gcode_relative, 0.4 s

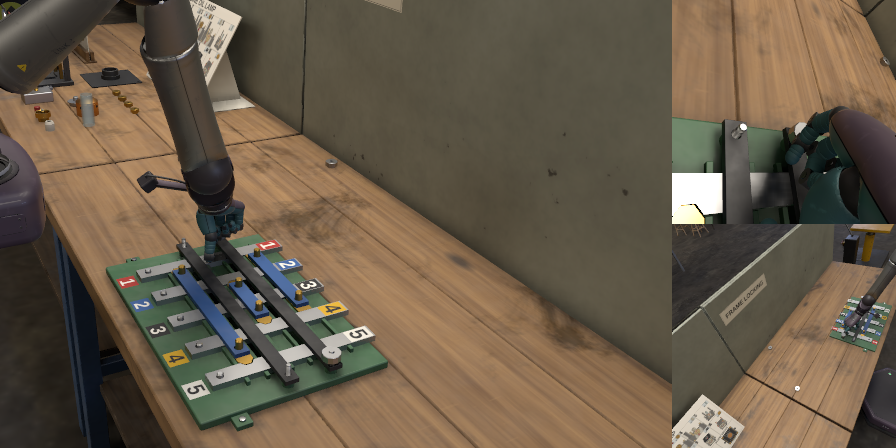R 434 8 40, 1 1 -100, 52 86 1, 34, tips 15 10 114, 16 74 113, 6 43 74, -10 40 66, -22 39 60. Base. Camera -12 -1109 702, 48 75 -45, 86 -51 5

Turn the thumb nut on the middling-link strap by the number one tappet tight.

G91 G1 X25.8 Y15.4 Z-0.6 A0.0 B0.0 C0.0 S39.4
M100 (index) -1.0 6.6 0.6
